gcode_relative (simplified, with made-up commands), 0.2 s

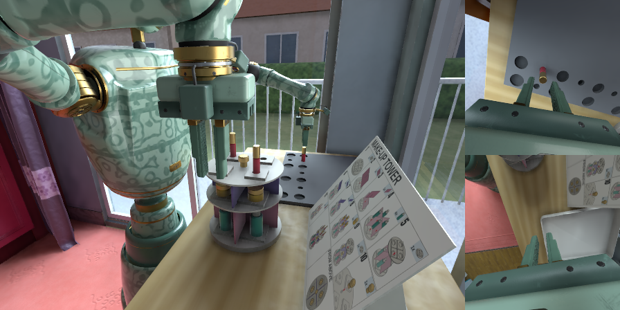R 532 -338 330, -1 0 -100, 97 23 -1, 17. L 492 475 109, 0 0 -100, 29 -96 0, 33. Base. Camera 704 -593 469, -45 82 -37, 88 47 -4

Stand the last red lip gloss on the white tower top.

T2 G91 G1 X-0.3 Y-0.2 Z-8.4
